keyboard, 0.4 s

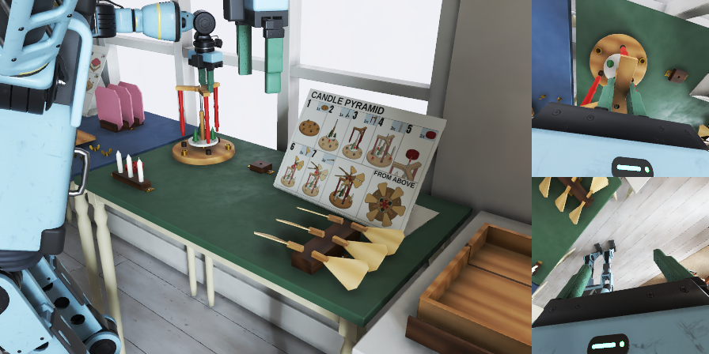R -11 157 712, 0 100 0, 34 0 -94, 110. L -191 394 1586, 1 100 1, 77 0 -63, 21. Base. Camera 613, 0 41 91, 100 0 0

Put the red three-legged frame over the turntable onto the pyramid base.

L> f8 w1 x21
